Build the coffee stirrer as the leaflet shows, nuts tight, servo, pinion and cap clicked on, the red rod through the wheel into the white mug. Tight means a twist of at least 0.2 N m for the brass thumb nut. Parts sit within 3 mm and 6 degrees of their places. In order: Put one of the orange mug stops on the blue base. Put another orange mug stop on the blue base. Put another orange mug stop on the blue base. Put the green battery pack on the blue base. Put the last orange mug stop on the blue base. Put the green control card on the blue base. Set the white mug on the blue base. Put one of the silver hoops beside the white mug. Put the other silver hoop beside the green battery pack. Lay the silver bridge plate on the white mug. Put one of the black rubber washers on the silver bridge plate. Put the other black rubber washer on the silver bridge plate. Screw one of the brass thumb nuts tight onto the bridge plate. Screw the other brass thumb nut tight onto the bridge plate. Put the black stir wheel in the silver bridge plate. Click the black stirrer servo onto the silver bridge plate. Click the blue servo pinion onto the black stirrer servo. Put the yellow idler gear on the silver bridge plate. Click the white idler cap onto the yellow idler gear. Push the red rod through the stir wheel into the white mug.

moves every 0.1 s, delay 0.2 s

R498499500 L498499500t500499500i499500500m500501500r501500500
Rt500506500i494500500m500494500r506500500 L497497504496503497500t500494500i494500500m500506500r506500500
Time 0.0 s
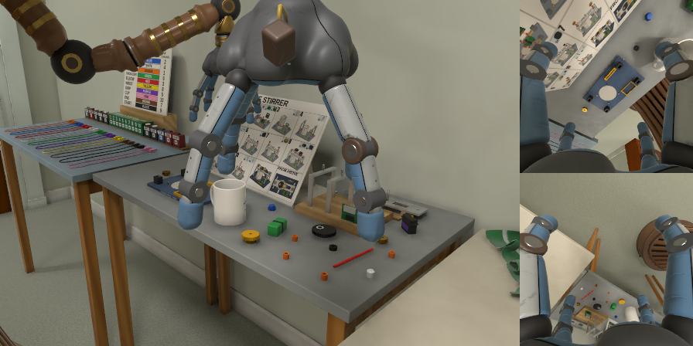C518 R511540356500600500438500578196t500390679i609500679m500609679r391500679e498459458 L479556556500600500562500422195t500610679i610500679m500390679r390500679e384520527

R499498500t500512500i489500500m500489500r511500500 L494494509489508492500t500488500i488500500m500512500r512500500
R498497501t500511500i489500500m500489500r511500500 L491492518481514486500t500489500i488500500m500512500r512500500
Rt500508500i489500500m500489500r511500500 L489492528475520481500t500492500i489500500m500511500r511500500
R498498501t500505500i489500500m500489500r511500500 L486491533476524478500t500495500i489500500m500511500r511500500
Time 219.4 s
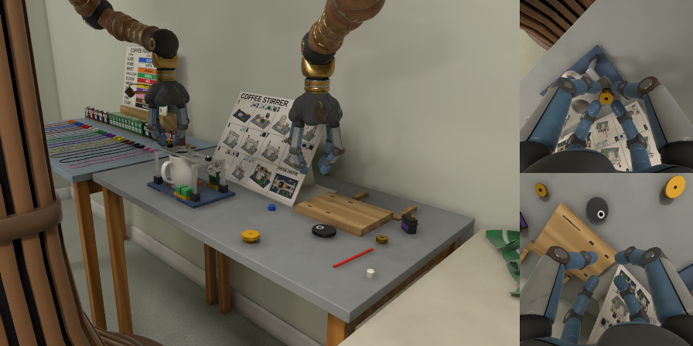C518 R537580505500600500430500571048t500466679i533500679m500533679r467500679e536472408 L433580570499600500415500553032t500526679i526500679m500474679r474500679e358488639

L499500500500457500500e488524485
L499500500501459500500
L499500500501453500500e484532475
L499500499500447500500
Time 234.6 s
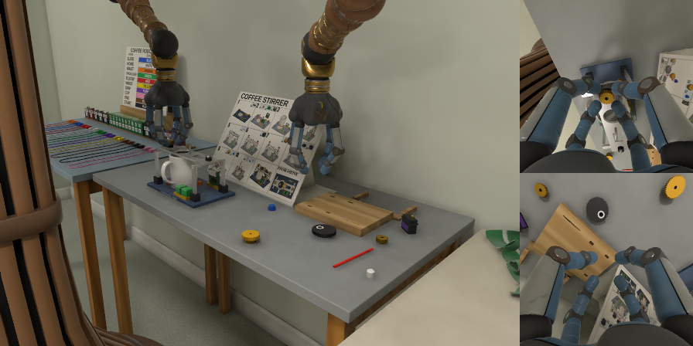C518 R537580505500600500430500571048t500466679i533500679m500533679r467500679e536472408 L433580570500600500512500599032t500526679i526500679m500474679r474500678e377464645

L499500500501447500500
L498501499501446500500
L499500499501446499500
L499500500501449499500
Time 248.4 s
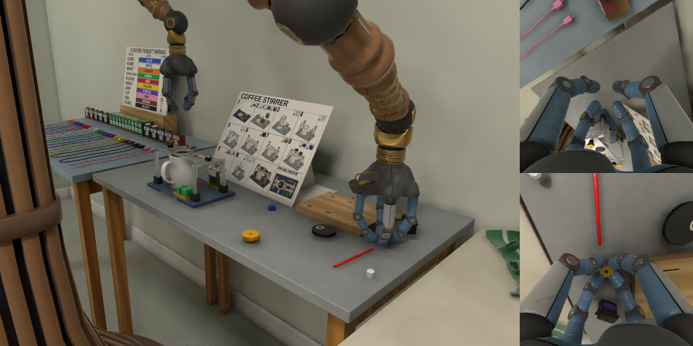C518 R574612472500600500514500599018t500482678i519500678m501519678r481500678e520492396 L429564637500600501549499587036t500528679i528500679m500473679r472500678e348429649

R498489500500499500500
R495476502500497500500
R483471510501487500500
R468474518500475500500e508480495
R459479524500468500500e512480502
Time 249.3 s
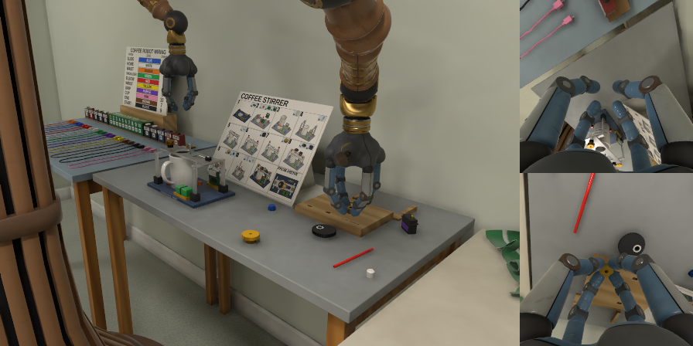C518 R554597483501600500461500592018t500482678i518500678m500519678r481500678e524482393 L429564637500600501549499587036t500528679i528500679m500473679r472500678e348428649

R456486526500464501500
R456486526500465501500
R455486526500465501500
R456486526500465500500
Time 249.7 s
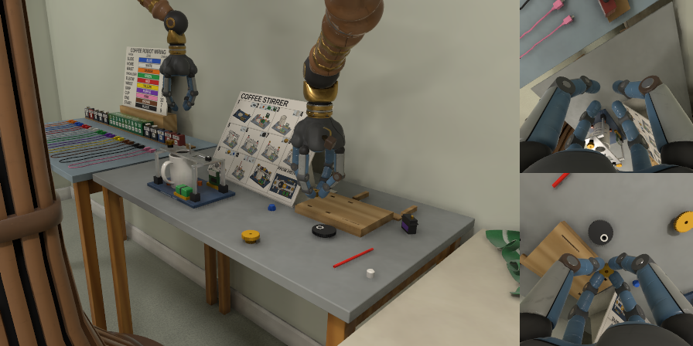C518 R535591495501600500418500557018t500482678i518500678m500519678r481500678e531475400 L429564637500600501549499587036t500528679i528500679m500473679r472500678e348429649

R456486526500465500500
R456486526500466501500
R456486526500466501500
R456486526500465501500i480501488r521498488
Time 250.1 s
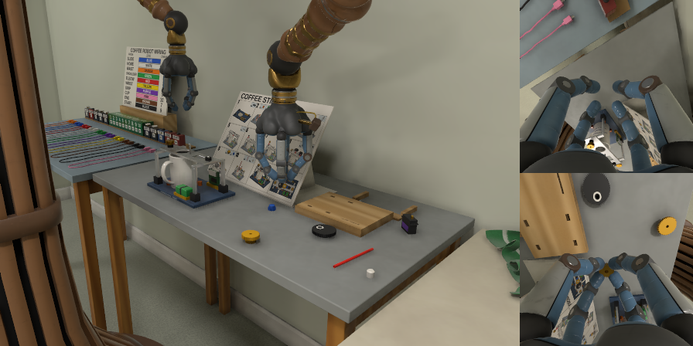C518 R515585506501600500400501506018t500482678i518500678m500519678r481500678e539469414 L429565637500600501549499587036t500528679i528500679m500473679r472500678e348429649

R456486526500465501500
R456486526500465500500
R456486526500465500500
R456486525500465501500
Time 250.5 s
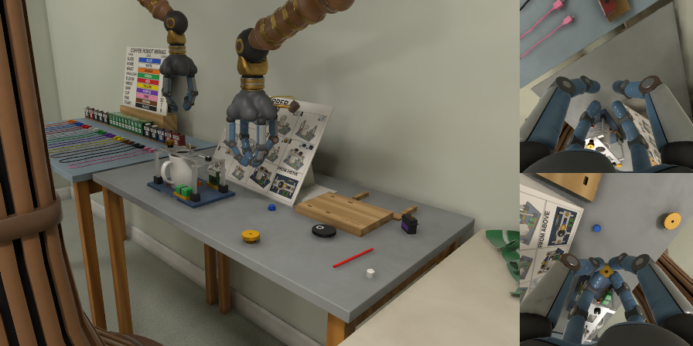C518 R496579518500600500411500453018t500482678i518500678m500519678r481500678e546464436 L429565637500600501549500587036t500528679i528500679m500473679r472500678e348429649

R457487525500465501500
R457488525500466500500
R460491523500468500500
R473504515500479501500
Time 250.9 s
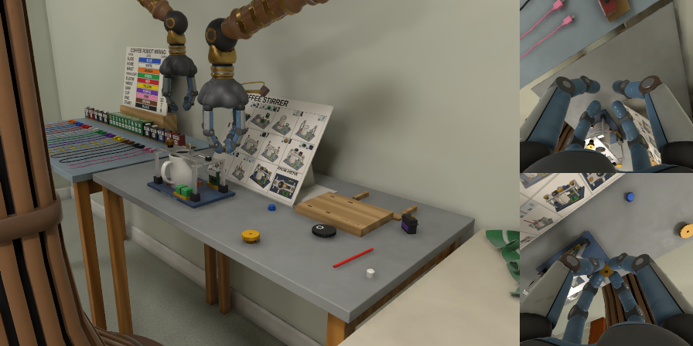C518 R476573530500600500449500414018t500482678i518500678m500519678r481500678e547460464 L429565637500600500549500587036t500528679i528500679m500473679r472500678e348429649

R488515505500491501500
R498512499
R501503498
hold
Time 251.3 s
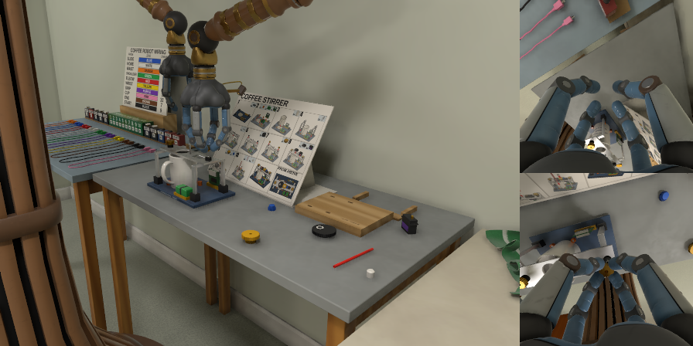C518 R466576535500600499474499403018t500482678i518500678m500519678r481500678e543460482 L429565637500600500549500587036t500528679i528500679m500473679r472500678e348428649

hold
hold
hold
hold
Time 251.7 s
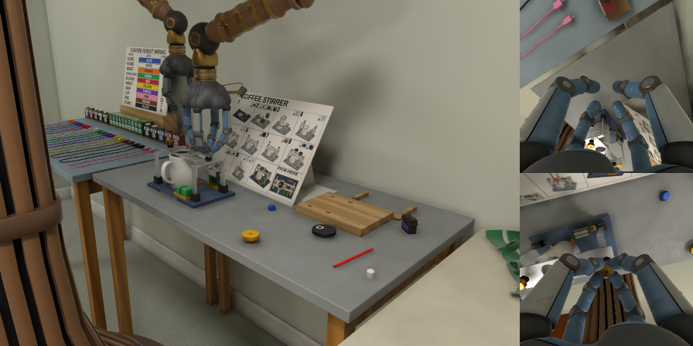C518 R467576535500600499474499404018t500482678i518500678m500519678r481500678e543461482 L429565637500600501549499587036t500528679i528500679m500473679r472500678e348428649

R501500498
hold
hold
hold
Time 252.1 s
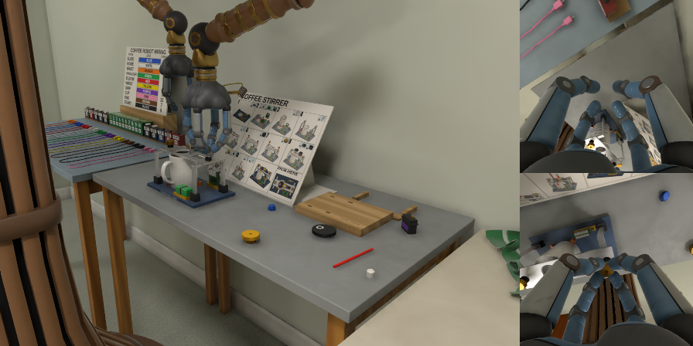C518 R467577535500600499474499404018t500482678i518500678m500519678r481500678e544461482 L429565637500600500549500587036t500528679i528500679m500473679r472500678e348428649

R500501499501500500500i480500488r521500488
R500503498
R500505498
R500505498
R500504499
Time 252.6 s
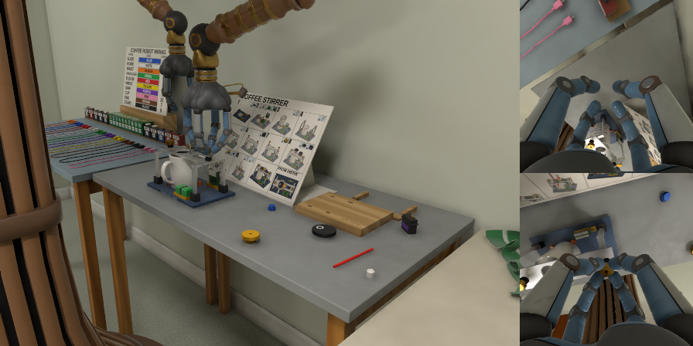C518 R467577535500600500474500404018t500482678i518500678m500519678r481500678e544461481 L429565637500600500549500587036t500528679i528500679m500473679r472500678e348428649

R500503499
R499502499
hold
R500499499
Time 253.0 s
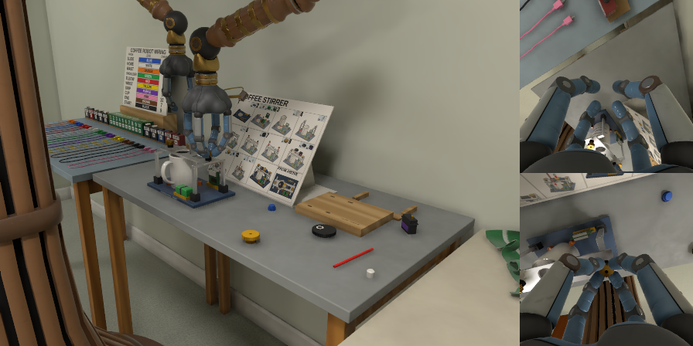C518 R467579535500600500474500404018t500482678i518500678m500519678r481500678e543463481 L429565637500600500549500587036t500528679i528500679m500473679r472500678e348428649

hold
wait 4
R499500498500501500500
R499500498500511500500
R500501498500524500500
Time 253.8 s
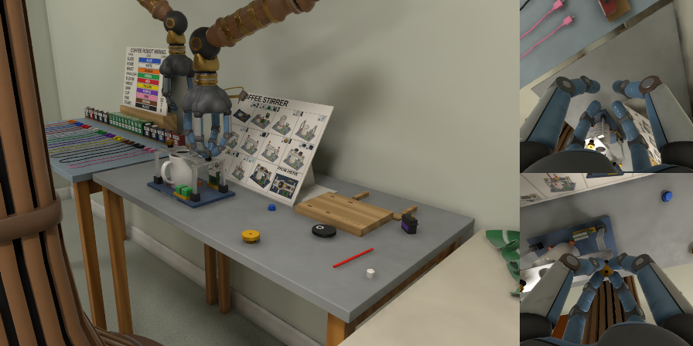C518 R467579535500600500473500404018t500482678i518500678m500519678r481500678e543463481 L429565637500600500549500587036t500528679i528500679m500473679r472500678e348428649

R500501498500531500500
R500500498500532499500
R500501498500532499500
R499501499500532500500
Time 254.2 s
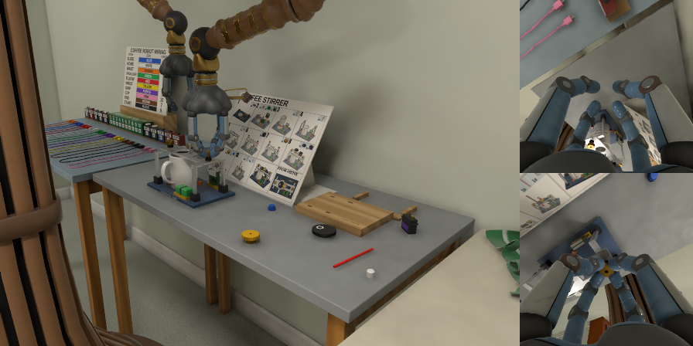C518 R467579535500600500440500420018t500482678i518500678m501519678r481500678e543469476 L429565637500600500549500587036t500528679i528500679m500473679r472500678e348428649

R499501499500532500500
R500501498500532500500
R500501498500532499500
R499501498500532499500
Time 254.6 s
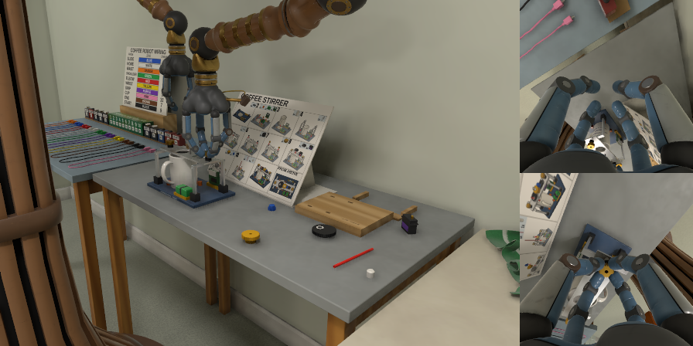C518 R467579535500600500409500458018t500482678i518500678m501519678r481500678e541480468 L429565637500600500549500587036t500528679i528500679m500473679r472500678e348429649

R499501499500532500500
R499501499500532500500
R499501498500532499500m498479487r521498488
R499502498500532499500
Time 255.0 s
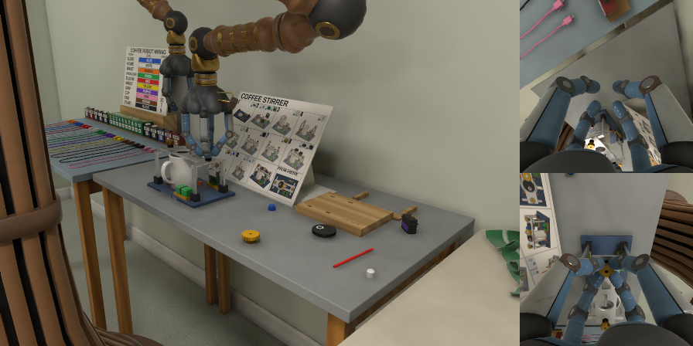C518 R467579535500600500400500506018t500482678i518500678m501519678r481501678e537491461 L429565637500600500549500587036t500528679i528500679m500473679r472500678e348429649

R499502499500532500500
R499501499500532500500
R499501498500532500500
R500502499500532500500
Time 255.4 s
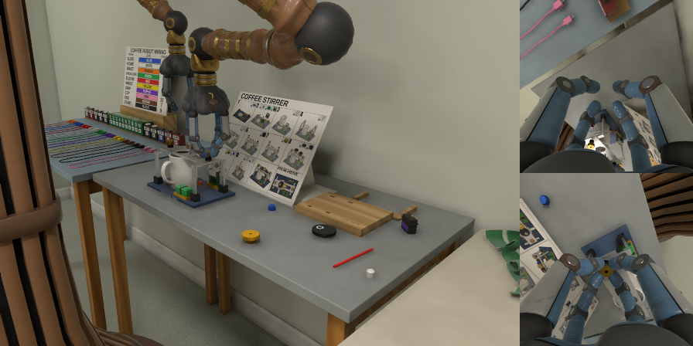C518 R467579535500600500415500553018t500482678i518500678m500519678r481500678e531502454 L429565637500600500549499587036t500528679i528500679m500473679r472500678e348429649

R499502499500532500500
R499502499500532499500
R499502499500532499500
R499502499500532500500
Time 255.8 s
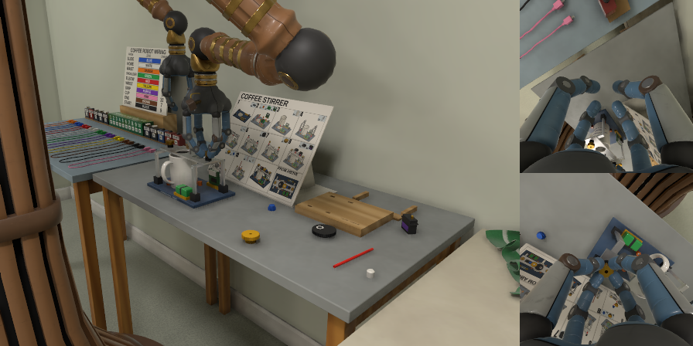C518 R467579535500600500451500587018t500482678i518500678m500519678r481500678e523513448 L429565637500600500549499587036t500528679i528500679m500473679r472500678e348429649

R500502499500532500500
R500502499500532500500
R499502499500532500500
R499502499500532499500
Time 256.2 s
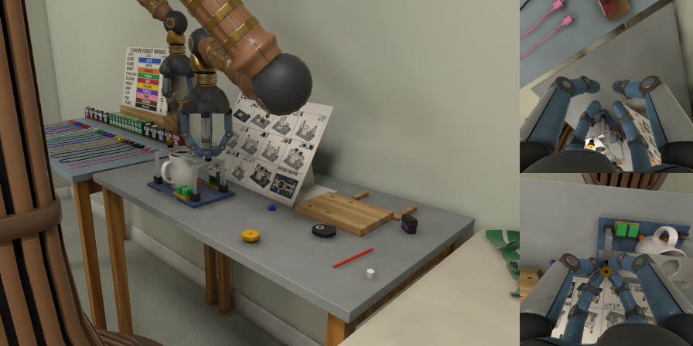C518 R467579535500600500499500600018t500482678i518500678m500519678r481500678e513524443 L429565637500600500549499587036t500528679i528500679m500473679r472500678e348429649

R499503499500532499500
R500503499500533500500
R500502499500530500500
R499502499500518500500
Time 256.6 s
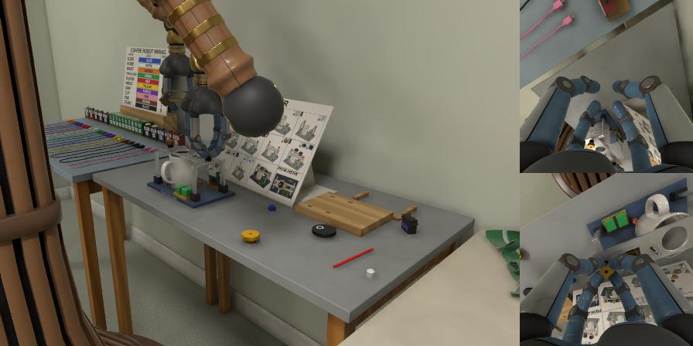C518 R467580535500600500547500588018t500482678i518500678m500519678r481500678e500533440 L429565637500600500549499587036t500528679i528500679m500473679r472500678e348429649

hold
hold
R500502498500500499500
Rt500511494i485501492m499484492r516499491
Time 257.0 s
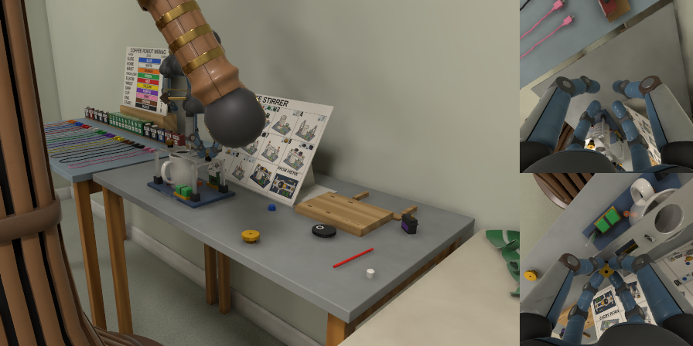C518 R467580535499600500566501575018t500482678i518500678m500519678r481500678e492538439 L429565637500600500549499587036t500528679i528500679m500473679r472500678e348429649

Rt500504498i495500497m500494497r506500497e504498501
Rt500499500i501500500m500501500r499500500e508495502
R500501499t500499500i501500500r499500500
Rt500498500i501500500m500501500r498500500
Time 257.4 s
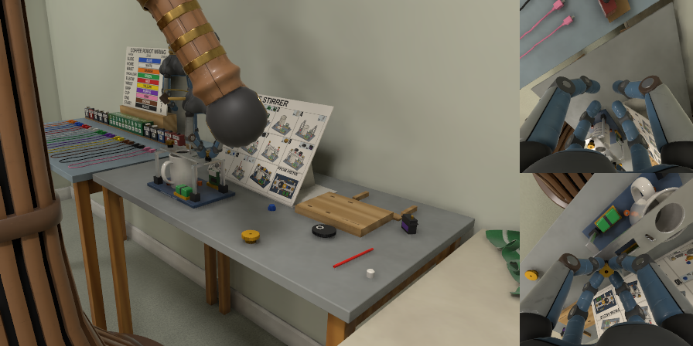C518 R467579535500600500566500575019t500481679i519500678m500520678r481500678e493538439 L429565637500600500549499587036t500528679i528500679m500473679r472500678e348429649

Rt500498500i502500500m500502500r498500500
R500501499500496500500t500495500i505500500m500505500r495500500
R500500499500475500500t500495500i505500500m500505500
R500500498500454500500m500503500
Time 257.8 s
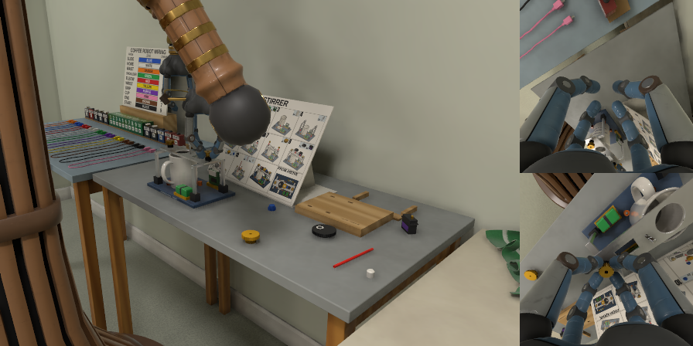C518 R467580535500600500565500576024t500478679i521500678m500522678r478500679e494537439 L429565637500600500549500587036t500528679i528500679m500473679r472500678e348429649

R500500498500445501500
R500499499500443501500
R500499499501443501500
R499499499500444501500
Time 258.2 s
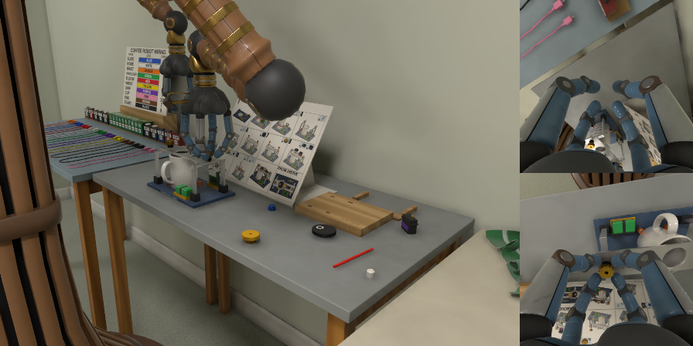C518 R467580535501600499503501600032t500474679i526500678m500526678r474500679e510526442 L429565637500600500549500587036t500528679i528500679m500473679r472500678e348429649

R499499499500444501500
R500499498500444501500
R500499498500444501500
R500499499500444501500
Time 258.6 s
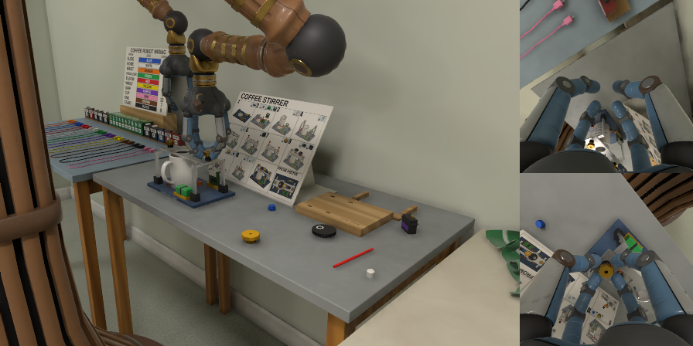C518 R467580535501600500425501566032t500474679i526500678m500526678r474500679e528508452 L429565637500600500549500587036t500528679i528500679m500473679r472500678e348429649

R500499499500444501500
R500499498500444501500
R500499499500444501500
R499499499500444501500
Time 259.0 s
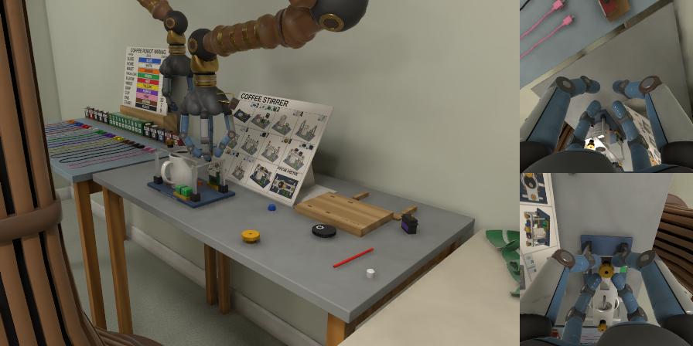C518 R467580535501600500401501485032t500474679i526500678m500526678r474500679e539488464 L429565637500600500549500587036t500528679i528500679m500473679r472500678e348429649

R499499499500444501500
R500499499500444501500
R500499499500445501500
R500499498500445501500
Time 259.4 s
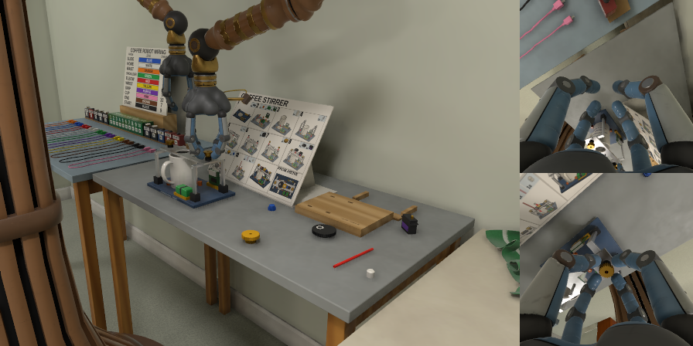C518 R467580535500600500448500415032t500474679i526500678m500526678r474500679e543468478 L429565637500600500549500587036t500528679i528500679m500473679r472500678e348428649

R501499498500444500500
R501500499500444500500
R500500499500445501500
R500500498500449501500
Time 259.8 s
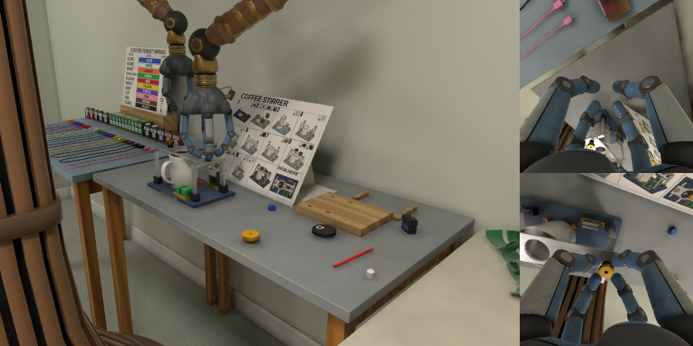C518 R467580535500600500532500405032t500474679i526500678m500526678r474500679e541451493 L429565637500600500549500587036t500528679i528500679m500473679r472500678e348428649

R500500498500468500500
hold
hold
hold
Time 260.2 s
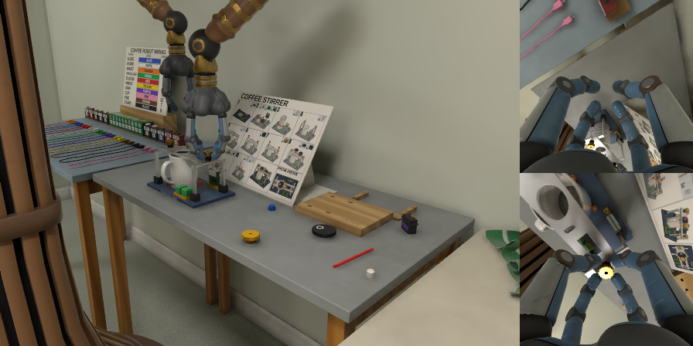C518 R467580535500600500580500440032t500474679i526500678m500526678r474500679e536438506 L429565637500600500549500587036t500528679i528500679m500473679r472500678e348428649

hold
R499499499500500500500
R499498499
R499497499
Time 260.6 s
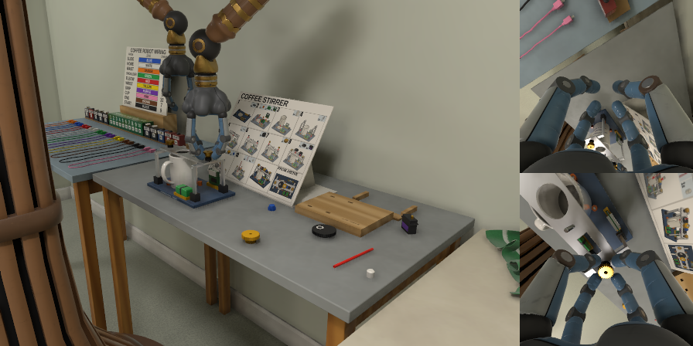C518 R467580535500600500580500440032t500474679i526500678m500526678r474500679e536438506 L429565637500600500549499587036t500528679i528500679m500473679r472500678e348428649

R500497499
hold
hold
hold
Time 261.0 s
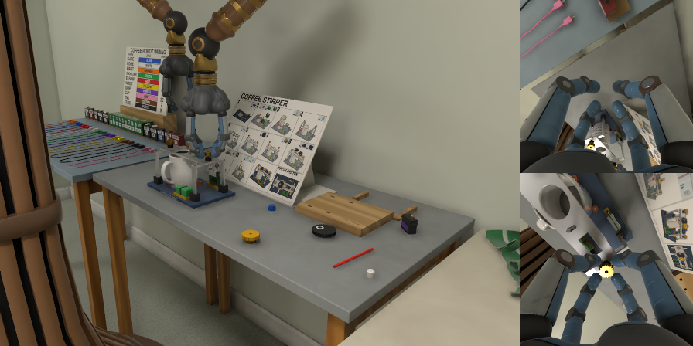C518 R467579535500600500580500440032t500474679i526500678m500526678r474500679e535437506 L429565637500600500549500587036t500528679i528500679m500473679r472500678e348428649

hold
Rt500503500i498500500m500498500r503500500
Rt500505500i496500500m500496500r505500500
Rt500505500r505500500
Rt500505500i496500500m500496500r505500500
Rt500505500i496500500m500496500r505500500
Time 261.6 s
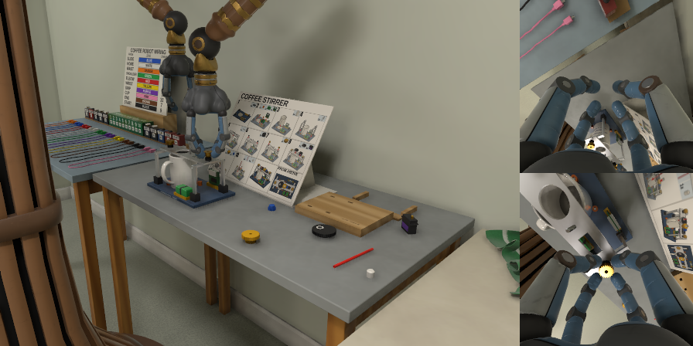C518 R467579535500600500580500440028t500477679i524500679m500524678r476500679e535437506 L429565637500600500549500587036t500528679i528500679m500473679r472500678e348428649

Rt500505500i496500500m500496500r501500500
Rt500499499i495500500m500501500
Rt500504497i495500497m500494497r508500496
Rt500510495i488500493m500486493r516500492
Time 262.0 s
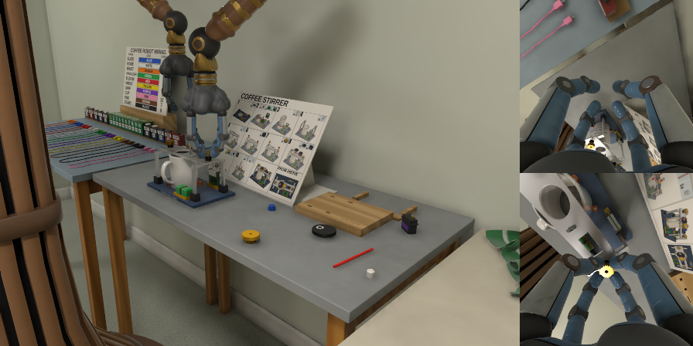C518 R467579535500600500580500440021t500481680i520500679m500521679r479500680e535437506 L429565637500600500549500587036t500528679i528500679m500473679r472500678e348428649

Rt500512494i486500491m500483491r519500490
R500500499500504500500r517500491
R500500499500522500500
R500500498500542500500
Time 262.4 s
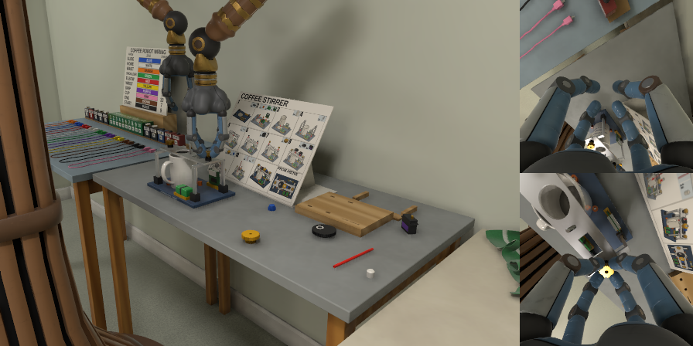C518 R467579535500600499579500439019t500482679i519500678m500520679r481500679e535437506 L429565637500600500549500587036t500528679i528500679m500473679r472500678e348428649

R500500498501551500500t500511494i485501492m498484491r517498491
R500500498501552500500t500512493i483501490m497481489r519498489
R499500498500552500500t500514492i481501489m497479488r521498488
R499500498500553500500i480501488r522498487
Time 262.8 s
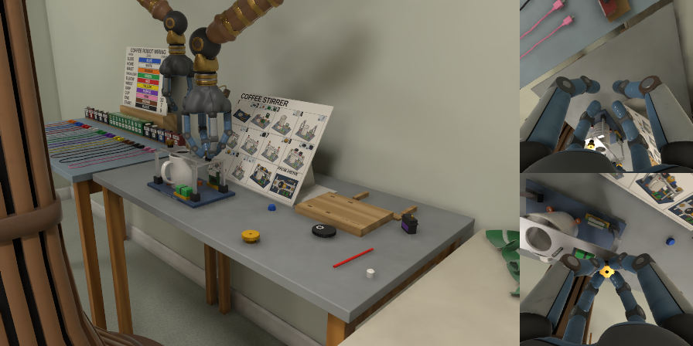C518 R467579535499600500528500404018t500482678i519499678m501520678r481501679e540447496 L429565637500600500549500587036t500528679i528500679m500473679r472500678e348428649

R499500499500553499500
R499499499500552499500i480502488
R499499499500552500500
R499500498500552500500
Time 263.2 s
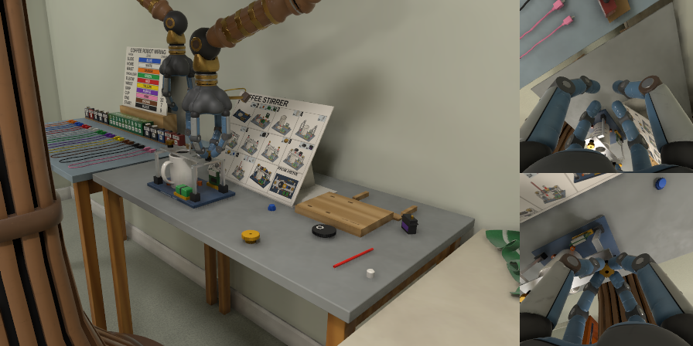C518 R467579535499600500449500414018t500483678i519499678m501520678r481501679e543463481 L429565637500600500549499587036t500528679i528500679m500473679r472500678e348428649

R499500498500552499500
R499500499500552499500
R499500499500552500500
R499500499500552500500
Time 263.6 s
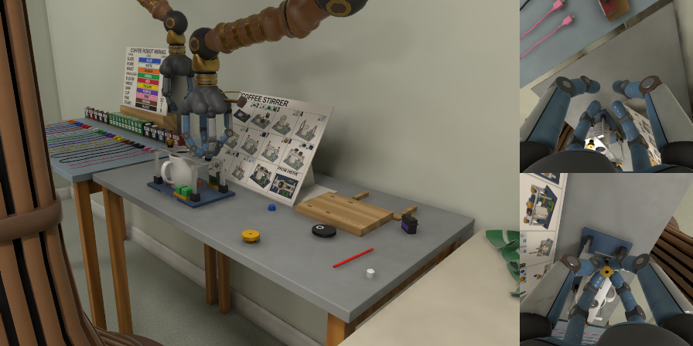C518 R467580535500600500402500478018t500483678i519500678m501520678r481501679e541481468 L429565637500600500549499587036t500528679i528500679m500473679r472500678e348428649

R499499499500552499500
R499500499500552499500
R499500499500552500500
R499500499500552500500m497479487r522497487
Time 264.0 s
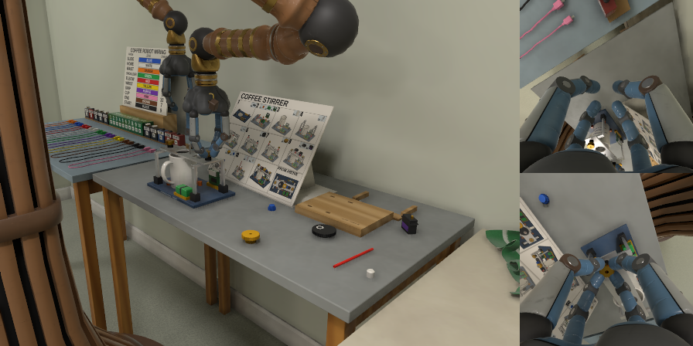C518 R467579535500600500417500556018t500483678i519500678m501520678r481501679e533499456 L429565637500600500549499587036t500528679i528500679m500473679r472500678e348428649

R499500499500552499500
R499500499500552499500
R499499499500552499500
R500499499500552499500
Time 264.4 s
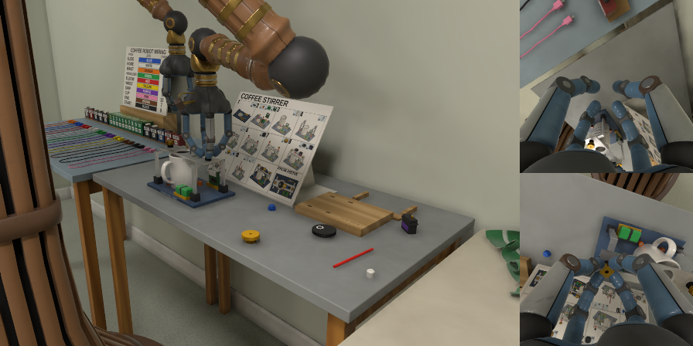C518 R467580535500600500484500599018t500482678i519500678m501520678r481500679e520517446 L429565637500600500549499587036t500528679i528500679m500473679r472500678e348429649

R499500500500552499500
R499500499500549500500
R499500499500530500500
R500499499500509499500
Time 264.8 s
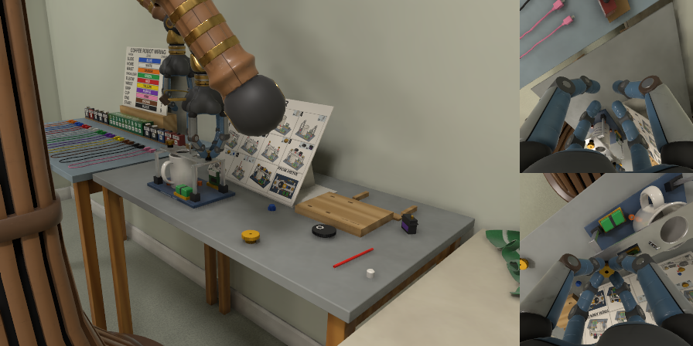C518 R467580535500600500560500580018t500482678i519500678m501520678r481500679e501533440 L429565637500600500549499587036t500528679i528500679m500473679r472500678e348429649

hold
hold
hold
hold
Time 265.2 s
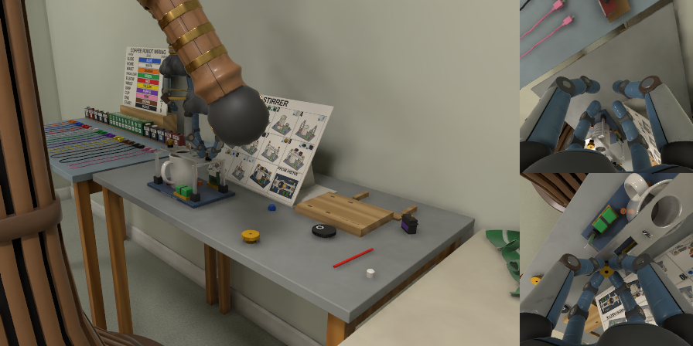C518 R467580535500600499573500569018t500482678i519500678m500520678r481500679e494537439 L429565637500600500549500587036t500528679i528500679m500473679r472500678e348429649

hold
hold
R500499498
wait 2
Rt500511494i485501491m498484491r517498490
R500498499t500504498i495500497m499494497r506499497e506497502
Rt500499500i501500500m500501500r499500500e507496502
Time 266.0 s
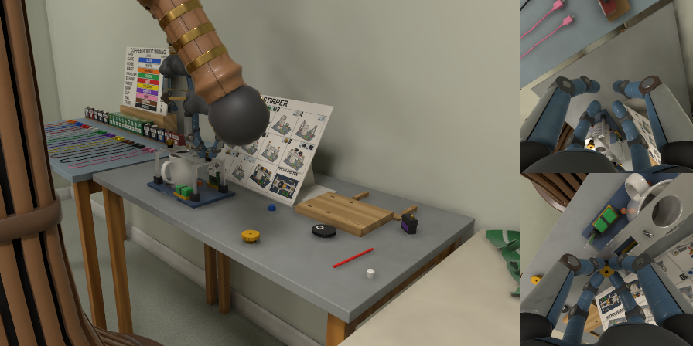C518 R467580535500600499572500569018t500482678i519500678m500520678r481500679e494537439 L429565637500600500549500587036t500528679i528500679m500473679r472500678e348429649

Rt500499500i501500500m500501500r499500500
Rt500499500i501500500m500501500r499500500
R499499499500497500500t500498499i502500499m500502499r498500499
R499499499500478500500t500494499i505500499m500505499r495500499
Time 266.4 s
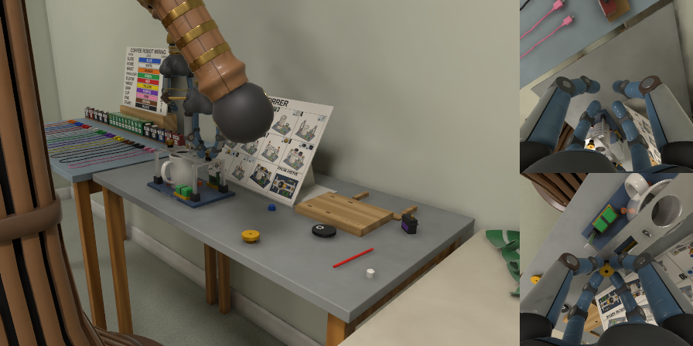C518 R467579535500600499572500569022t500480679i521500678m500522679r479500679e496536439 L429565637500600500549500587036t500528679i528500679m500473679r472500678e348429649

R500500498501457500500i505500500m500505500r495500499
R501500498501449500500i503500501r496500500
R501499498500447501500m500501501
R499499499500447501500t500500501i501500501
